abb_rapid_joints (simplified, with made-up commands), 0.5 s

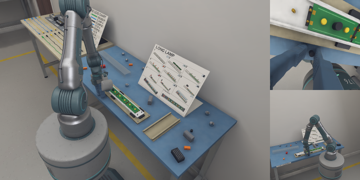R joints -41 30 135 -21 25 -116, 309 193 12, -1 -21 -98, -6 -98 21, 22. Torso joints 200. Base. Camera -191 -643 853, 53 56 -64, 73 -68 1
MoveAbsJ [-41.1,30.0,135.1,-21.0,25.0,-115.6], v10, fine, tool0;
g_MoveTo 22.1;
Set_torso [199.7];
Set_base [0.0,0.0,0.0];

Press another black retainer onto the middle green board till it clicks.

MoveAbsJ [-41.0,30.4,134.9,-21.1,25.2,-115.6], v10, fine, tool0;
g_MoveTo 7.1;
Set_base [0.0,-0.1,0.0];
